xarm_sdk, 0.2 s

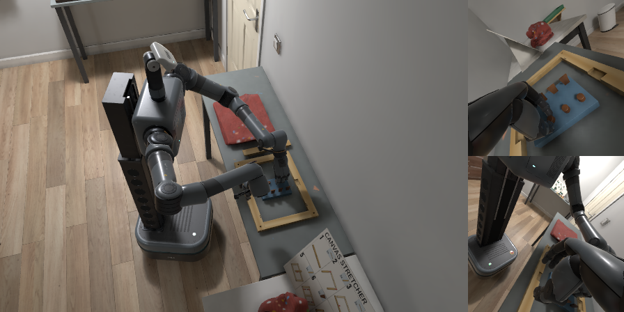R 437 -251 194, -1 0 -100, -32 95 1, 48, tips 16 15 123, 26 79 125, 6 79 125, -16 80 121. L 593 -73 38, 1 -1 -100, -32 95 -1, 1, tips 16 -33 123, 24 -57 125, 6 -44 69, -13 -41 61. Base. Camera 429 -1116 1575, -3 61 -79, 100 7 2
right.set_servo_cartesian([436.7, -250.8, 194.2, 179.7, -0.2, -161.1])
right.set_gripper_position(424)
right.move_thumb(16.4, 14.7, 123.4)
right.move_index(26.4, 78.9, 125.2)
right.move_middle(5.6, 79.3, 125.0)
right.move_ring(-15.5, 79.6, 121.3)
left.set_servo_cartesian([593.3, -73.0, 37.5, -179.5, 0.3, -161.2])
left.set_gripper_position(12)
left.move_thumb(15.6, -32.6, 123.4)
left.move_index(24.4, -57.1, 124.6)
left.move_middle(5.6, -43.9, 68.9)
left.move_ring(-13.3, -40.7, 61.1)
base.move(0.0, 0.0, 0.0)

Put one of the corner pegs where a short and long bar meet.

right.set_servo_cartesian([436.7, -250.6, 194.2, 179.7, -0.2, -161.1])
right.set_gripper_position(421)
right.move_index(26.8, 79.4, 125.1)
right.move_middle(5.6, 78.6, 124.9)
right.move_ring(-15.8, 79.8, 121.3)
left.set_servo_cartesian([593.4, -73.1, 39.4, -179.5, 0.3, -161.2])
left.set_gripper_position(0)
left.move_thumb(18.1, -42.7, 120.6)
left.move_index(23.4, -47.9, 121.0)
left.move_middle(5.6, -43.9, 65.9)
left.move_ring(-13.3, -40.7, 58.1)
